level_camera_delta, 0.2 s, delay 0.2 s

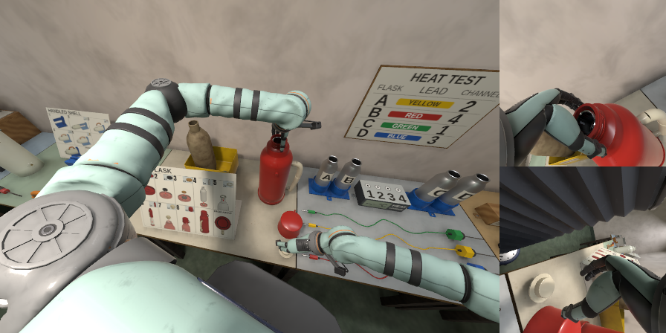R 133 624 185, -5 91 42, -99 0 -11, 60, tips 13 3 104, 17 75 105, 3 75 105. L 98 388 463, 0 100 0, 13 0 -99, 70, tips 13 2 105, 18 -80 105, 3 -81 105. Base. Head 27 47. Camera 742, -1 75 66, 100 2 0

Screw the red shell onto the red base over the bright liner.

R499500500500500500501t500500500i500500500m500500500 L499499500500495501501t500500500i500500500m500499500 B500500500
